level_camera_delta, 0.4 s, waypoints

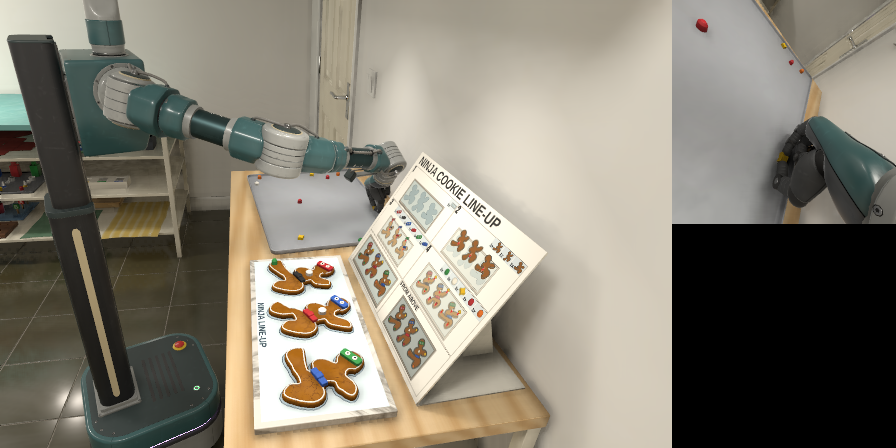R 148 552 1157, 19 98 6, -26 -1 97, 2, tips 18 33 106, 18 58 108, 7 44 70, -10 41 61, -21 40 56. Base. Camera 554, 2 46 89, 100 -5 0

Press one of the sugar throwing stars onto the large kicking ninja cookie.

R495482496500501500498t500502499i501497498m500500499r499501499l500500499 B500500500
